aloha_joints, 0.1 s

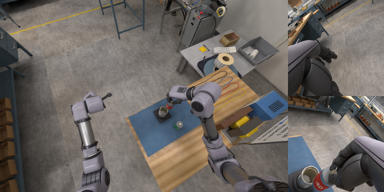R joints 1 18 134 40 -96 -18, 417 -241 213, 1 2 -100, 75 66 2, 4, tips 15 37 124, 21 57 126, 5 54 125, -12 41 57, -27 39 52. L joints 17 -4 96 159 76 -149, 587 178 124, 8 -2 -100, -85 -52 -6, 96, tips 15 12 123, 26 -105 124, 5 -106 125, -16 -106 122, -40 -102 103. Torso joints 595. Base. Camera 218 -18 826, 41 -12 -90, -29 -96 0
[0.296, -0.063, 1.669, 2.772, 1.321, -2.608, 1.00, 0.015, 0.012, 0.123, 0.026, -0.105, 0.124, 0.005, -0.106, 0.125, -0.016, -0.106, 0.122, -0.040, -0.102, 0.103, 0.020, 0.317, 2.332, 0.702, -1.678, -0.308, 0.04, 0.015, 0.037, 0.124, 0.021, 0.057, 0.126, 0.005, 0.054, 0.125, -0.012, 0.041, 0.057, -0.027, 0.039, 0.052, 0.595, 0.000, 0.000, 0.000]

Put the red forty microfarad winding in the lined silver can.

[0.296, -0.066, 1.668, 2.770, 1.320, -2.607, 1.00, 0.015, 0.012, 0.123, 0.026, -0.105, 0.124, 0.005, -0.106, 0.125, -0.016, -0.106, 0.122, -0.040, -0.102, 0.103, 0.024, 0.150, 2.341, 0.577, -1.757, -0.398, 0.00, 0.016, 0.050, 0.119, 0.020, 0.048, 0.123, 0.005, 0.048, 0.122, -0.011, 0.041, 0.056, -0.027, 0.039, 0.052, 0.595, 0.000, 0.000, 0.000]
